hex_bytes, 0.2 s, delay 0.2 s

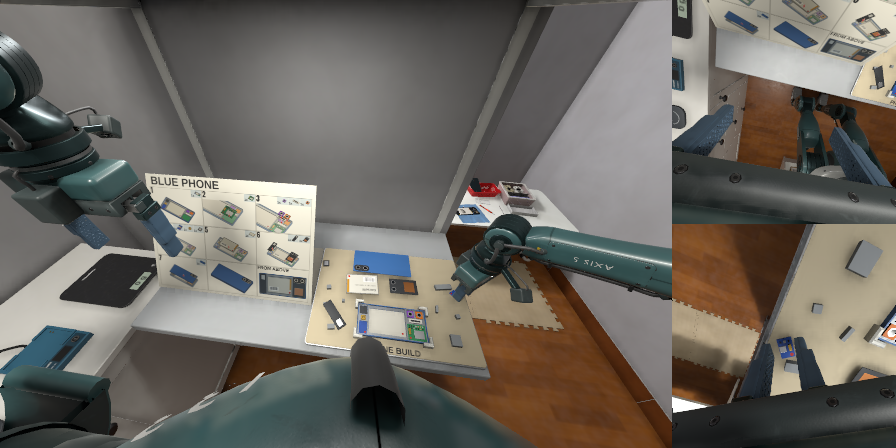R 316 504 291, 0 100 1, -88 0 -47, 25. L -289 237 216, 1 100 0, 99 -1 -12, 110. Base. Camera 543, 0 68 73, 100 0 0

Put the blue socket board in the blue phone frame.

8027FD86F7F980D7F3C59800800800800800800000800800800
